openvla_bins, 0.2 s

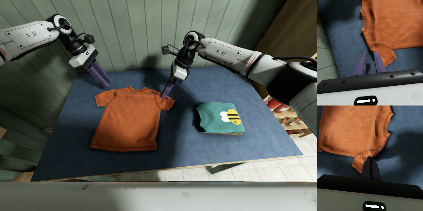R 25 -50 593, -39 68 62, 9 -65 76, 3. L -256 -112 605, 34 61 71, -6 77 -64, 25. Base. Head 0 54. Camera 480, 0 -58 -81

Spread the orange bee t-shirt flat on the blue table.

128 128 128 128 128 128 0 128 122 119 129 127 127 50 128 128 128 128 128
